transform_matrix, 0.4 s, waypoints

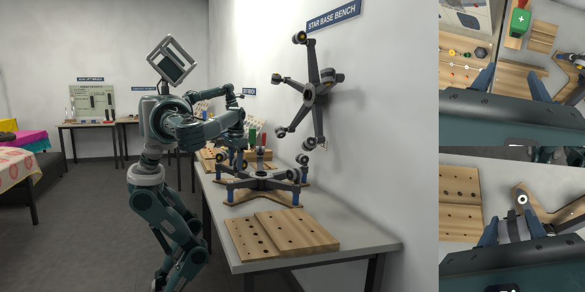R 298 -313 177, 1 0 -100, -30 95 0, 50. L 475 322 277, 28 0 -96, 0 -100 0, 64. Base. Camera 29 -1299 500, 19 95 -23, 98 -20 0
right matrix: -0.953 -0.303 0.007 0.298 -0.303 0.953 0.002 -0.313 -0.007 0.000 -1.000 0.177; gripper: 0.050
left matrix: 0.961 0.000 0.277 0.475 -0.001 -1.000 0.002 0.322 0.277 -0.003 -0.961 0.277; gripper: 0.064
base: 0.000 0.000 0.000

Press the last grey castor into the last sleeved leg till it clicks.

right matrix: -0.817 -0.577 0.008 0.282 -0.577 0.817 0.000 -0.287 -0.006 -0.004 -1.000 0.162; gripper: 0.040
left matrix: 0.960 0.000 0.280 0.475 0.000 -1.000 0.002 0.323 0.280 -0.002 -0.960 0.275
